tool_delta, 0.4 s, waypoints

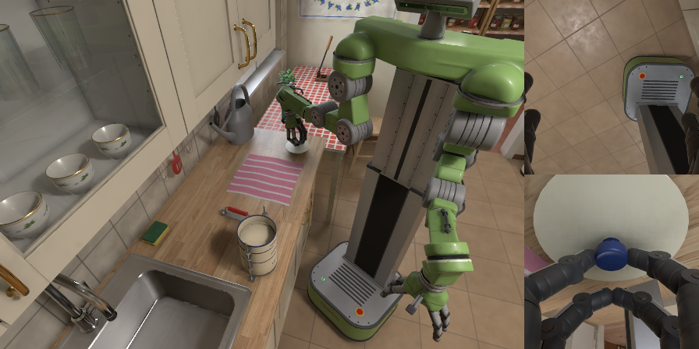R 153 880 1244, 28 90 -33, 76 0 65, 21, tips 19 -18 146, 18 19 146, -18 6 142, -18 -6 142. L 364 803 339, 0 100 0, -64 0 77, 126, tips 18 74 147, 18 -74 147, -18 -74 147, -18 74 147. Base. Camera 940, -3 66 75, 100 5 0

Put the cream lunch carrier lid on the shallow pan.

R511408492516494529485t500518493i500473489m500489495r500511494 L501500500 B500500500
